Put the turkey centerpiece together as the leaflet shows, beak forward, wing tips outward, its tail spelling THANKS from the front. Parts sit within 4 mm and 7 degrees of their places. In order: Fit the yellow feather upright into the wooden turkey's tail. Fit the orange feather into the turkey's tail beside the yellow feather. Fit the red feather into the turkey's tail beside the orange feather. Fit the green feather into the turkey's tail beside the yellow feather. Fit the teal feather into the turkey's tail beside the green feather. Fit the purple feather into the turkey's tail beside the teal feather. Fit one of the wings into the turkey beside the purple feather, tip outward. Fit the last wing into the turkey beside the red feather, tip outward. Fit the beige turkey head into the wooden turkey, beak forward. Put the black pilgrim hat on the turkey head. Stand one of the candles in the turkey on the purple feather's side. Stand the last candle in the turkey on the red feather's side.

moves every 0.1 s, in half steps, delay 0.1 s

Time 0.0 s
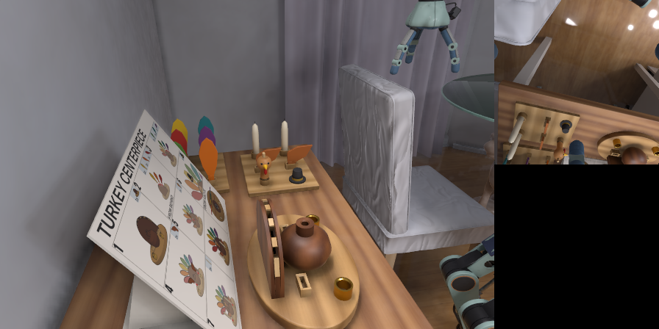C528 R608550467500600500489500401142t500418647i571541647m429541647e677453428

hold
B503501501
B510503503
B519506506
B529509510
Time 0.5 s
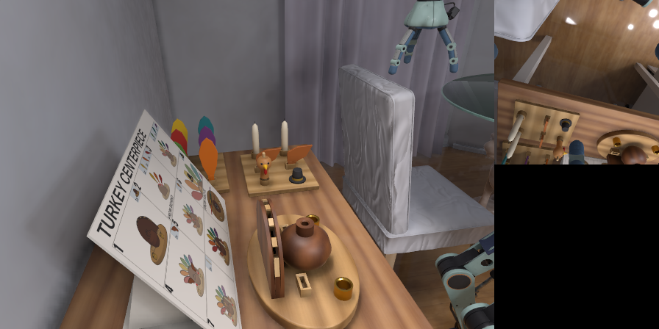C528 R605550466500600500489500401142t500418647i571541647m429541647e675453428

B538511513
B546513516
B552516518
B557518520
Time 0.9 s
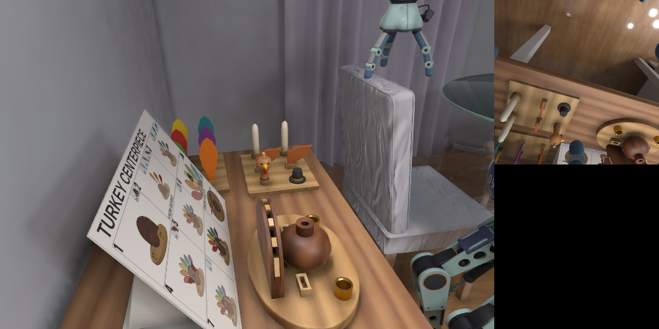C528 R585550460500600500493500400142t500418647i571541647m429541647e659453425

B562519521
B563520522
B564520522
B564520522
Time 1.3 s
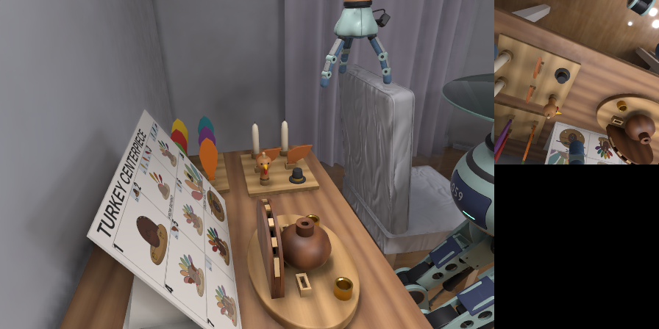C528 R555550447500600500500500400142t500418647i571541647m429541647e632453418

B563520522
B559518520
B554517518
B548515517
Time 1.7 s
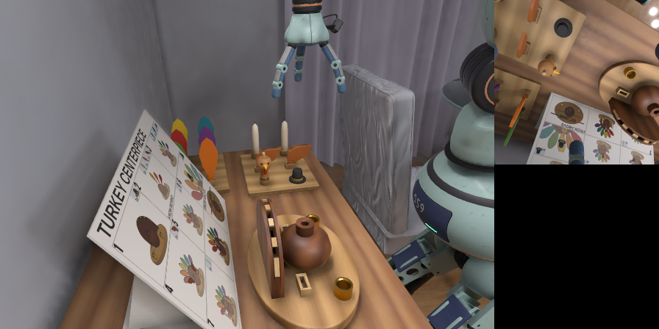C528 R526550433500600501506501400142t500418647i571541647m429541647e605453409

B541512515
B534510512
B525508508
B515505505
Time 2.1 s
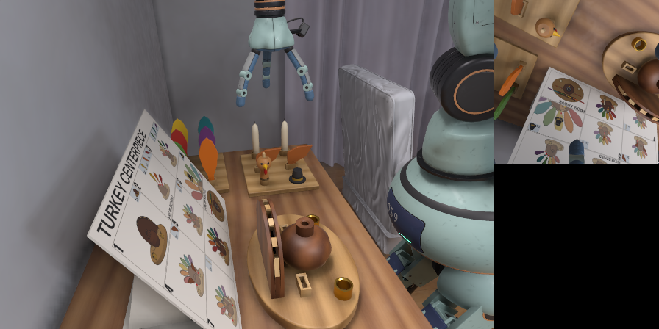C528 R508550423500600501511500401142t500418647i571541647m429541647e587453401

B506502502
hold
hold
hold
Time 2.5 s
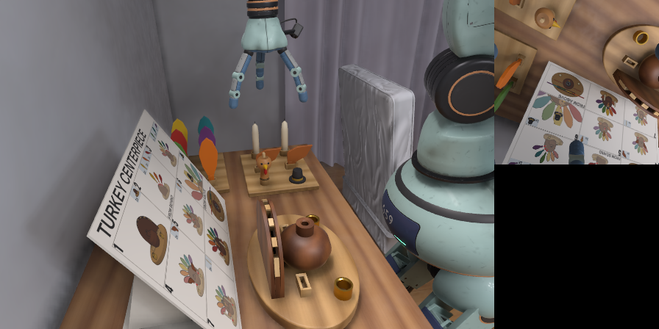C528 R506550422500600500511500401142t500418647i571541647m429541647e583453400

hold
R500502500
R501512502e500512500
R503528500e500530500
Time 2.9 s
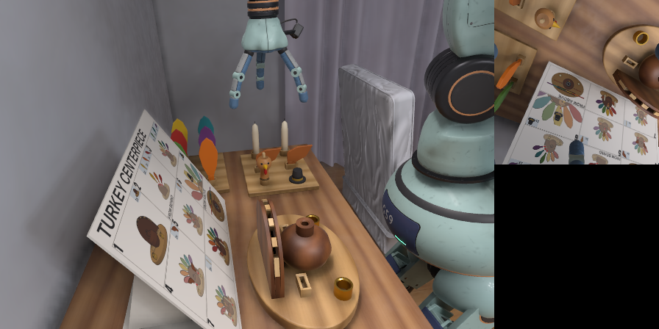C528 R506551422500600500511500401142t500418647i571541647m429541647e583453400

R502542499e500542500
R502546499e497544500
R500544500e497542500
R497540500e499540498
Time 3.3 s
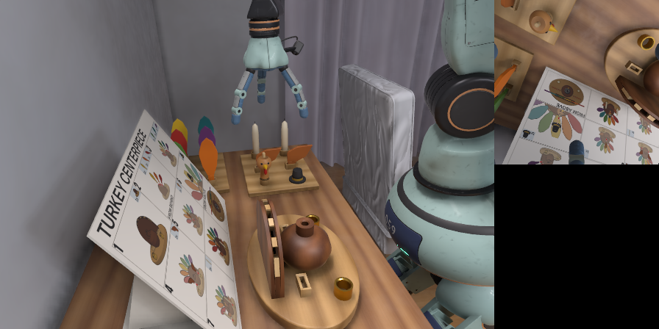C528 R507560422500600500511500401142t500418647i571541647m429541647e582460400

R497528500e503540497
R500512500e504524499
hold
hold
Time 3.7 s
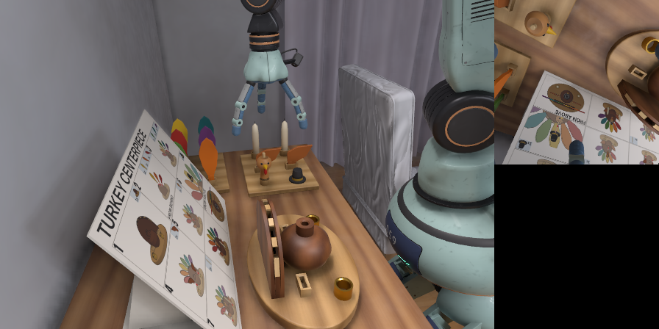C528 R507565422500600500511500401142t500418647i571541647m429541647e583468399

hold
hold
R489496518t500505500i495497500m505497500
R473492536t500512500i490494500m510494500
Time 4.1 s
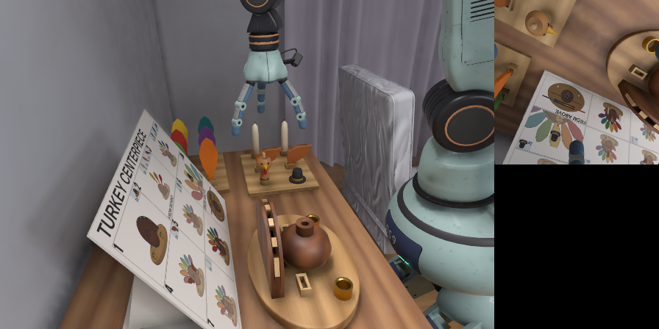C528 R506565422500600500511500401142t500418647i571541647m429541647e583468399

R459492548i490494500m510494500
R453494553500500503500t500510499i491495499m509495499
R449498557t500506500i491495500m509495500
R445500558501500504500t500505500i490495500m510495500
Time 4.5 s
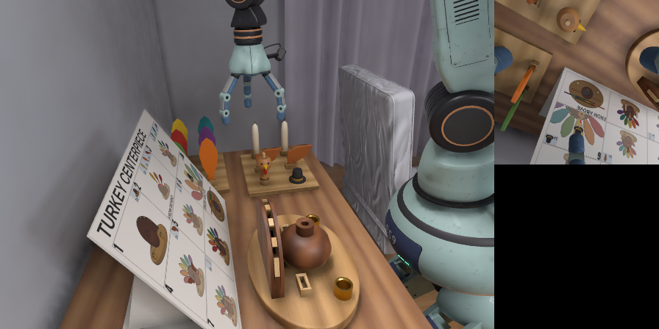C528 R497563433499600500511500401119t500432647i558534647m442534647e575470402

R443504559501498504500t500505500i490494500m510494500
R441506561501498504500t500507500i490494500m510494500
R442508558501500507500t500508500i490494500m510494500
R440510556501500507500t500508500i490494500m510494500
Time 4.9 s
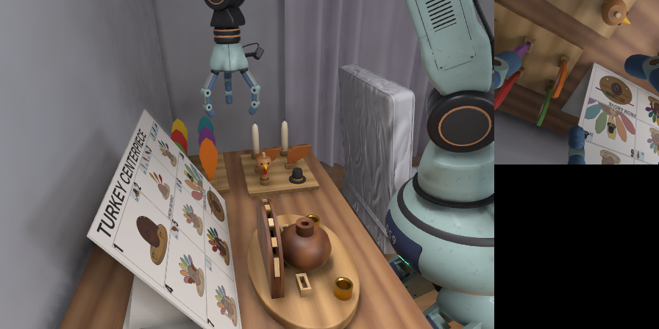C528 R484564446497600500512500401097t500439647i547527647m453527647e562474409

R442514555501498507500t500508500i490494500m510494500
R440516556501498507500t500508500i490494500m510494500
R441518554501500507500t500509500i489494500m511494500
R441520554501500507500t500510500i489494500m511494500
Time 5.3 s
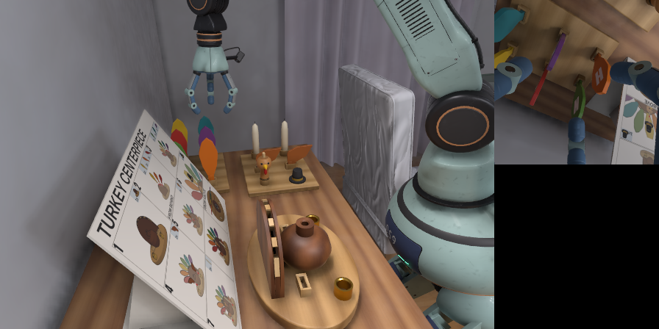C528 R471567458492600500513501401072t500449647i535520647m465520647e551481417

R441524554501498507500t500512500i495497500m505497500
R439526552501498507500t500512500i495497500m505497500
R441528551501500507500t500512500
R442532549501500507500t500503499i494497498m506497498
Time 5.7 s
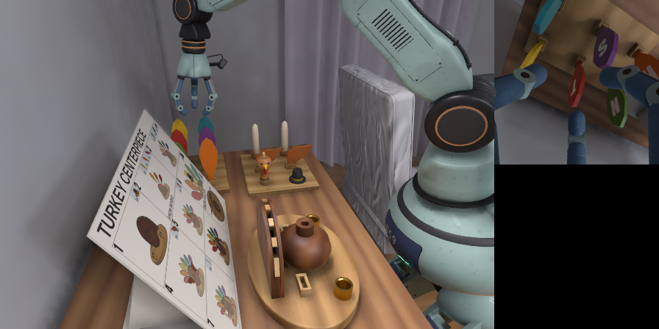C528 R458572469488599500514501401051t500463647i527516647m473516647e540492426

R446534544501500507500t500513496i482489492m518489492
R449534539501498507500t500504499i496498499m504498499
R459536530t500513497i488493495m512493495
R472534519501500504500t500498502i510506504m490506504
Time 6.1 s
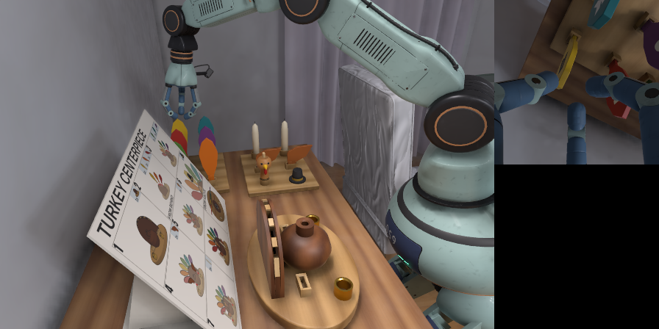C528 R446579479484599499515502401028t500473645i516509643m484509643e531505434

R485520510
R497506503i510506504m490506504
hold
hold
